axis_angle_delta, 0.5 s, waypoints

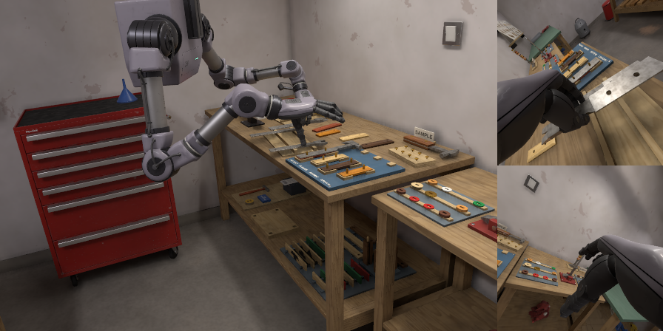R 493 -250 276, 53 18 -83, 82 13 56, 96, tips 15 -12 123, 26 105 124, 5 106 125, -16 106 122, -40 102 103. L 424 419 109, -1 0 -100, -40 92 0, 18, tips 15 -30 124, 22 -63 125, 5 -62 125, -12 -41 57, -27 -39 53. Base. Camera 485 -1336 606, -17 92 -36, 99 15 -8

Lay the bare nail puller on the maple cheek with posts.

right position: 0.0 0.0 0.0; rotation: 0.78 -0.05 0.62 0.1
left position: 8.1 -8.9 0.1; rotation: 0.00 -0.11 0.99 2.7; gripper: 0.3; thumb: 0.3 -2.5 -0.9; index: -0.1 1.4 -0.5; middle: 0.0 1.2 -0.5; ring: 0.0 -0.1 -0.1; little: 0.0 -0.1 -0.2
base: 0.0 0.0 0.0
